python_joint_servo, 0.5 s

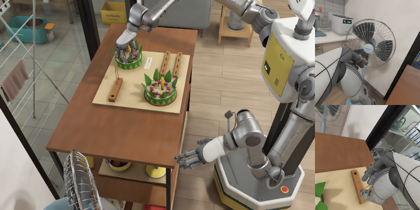R joints 102 63 -103 88 102 -41 20, 775 -264 217, -5 2 -100, 91 42 -4, 20, tips 16 32 134, 26 68 136, 7 68 135, -10 43 71. L joints 24 24 14 136 25 -100 67, 600 341 229, 50 -53 -68, -78 -62 -9, 104, tips 9 10 133, 25 -112 135, 7 -113 135, -11 -113 131. Torso joints 690. Camera 793 961 1155, -9 -68 -73, -99 16 -3
right.servo_j([1.782, 1.096, -1.796, 1.529, 1.785, -0.713, 0.343])
right.gripper.move(0.020)
right.move_thumb(0.016, 0.032, 0.134)
right.move_index(0.026, 0.068, 0.136)
right.move_middle(0.007, 0.068, 0.135)
right.move_ring(-0.010, 0.043, 0.071)
left.servo_j([0.425, 0.413, 0.240, 2.382, 0.437, -1.747, 1.175])
left.gripper.move(0.104)
left.move_thumb(0.009, 0.010, 0.133)
left.move_index(0.025, -0.112, 0.135)
left.move_middle(0.007, -0.113, 0.135)
left.move_ring(-0.011, -0.113, 0.131)
torso.move(0.690)

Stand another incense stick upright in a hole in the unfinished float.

right.servo_j([1.750, 0.942, -1.887, 1.291, 1.672, -0.667, 0.575])
right.gripper.move(0.019)
right.move_ring(-0.010, 0.043, 0.070)
left.servo_j([0.426, 0.414, 0.241, 2.385, 0.439, -1.750, 1.176])
